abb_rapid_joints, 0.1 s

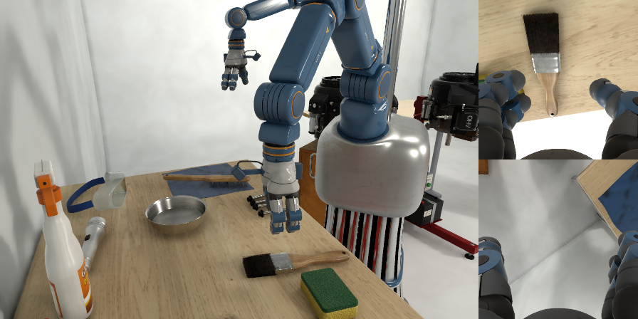R joints -39 47 -9 73 -11 72 -53, 486 87 275, 0 0 -100, 0 100 0, 115, tips 0 -72 116, 15 70 117, -15 70 117. L joints 73 25 -9 89 0 46 45, 119 673 113, 0 0 -100, 57 -82 0, 64, tips 0 44 115, 15 -42 117, -15 -42 117. Torso joints 273. Camera -77 1245 450, 41 -84 -35, -90 -43 -2
T_ROB_R: MoveAbsJ [-39.4,46.6,-9.0,72.9,-10.8,72.1,-53.1], vmax, fine, tool0;
T_ROB_R: g_MoveTo 114.6;
T_ROB_R: Set_thumb [0.0,-71.6,115.8];
T_ROB_R: Set_index [15.3,70.4,117.4];
T_ROB_R: Set_middle [-15.3,70.4,117.4];
T_ROB_L: MoveAbsJ [72.7,25.1,-8.6,89.4,0.0,45.8,45.0], vmax, fine, tool0;
T_ROB_L: g_MoveTo 63.5;
T_ROB_L: Set_thumb [0.0,43.9,115.2];
T_ROB_L: Set_index [15.1,-42.2,117.1];
T_ROB_L: Set_middle [-15.3,-42.2,117.1];
Set_torso [273.4];

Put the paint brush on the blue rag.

T_ROB_L: MoveAbsJ [74.9,30.1,-8.3,87.0,1.5,43.2,42.6], vmax, fine, tool0;
T_ROB_L: g_MoveTo 64.0;
T_ROB_L: Set_thumb [0.0,44.2,115.2];
T_ROB_L: Set_index [15.1,-42.4,117.1];
T_ROB_L: Set_middle [-15.3,-42.5,117.1];
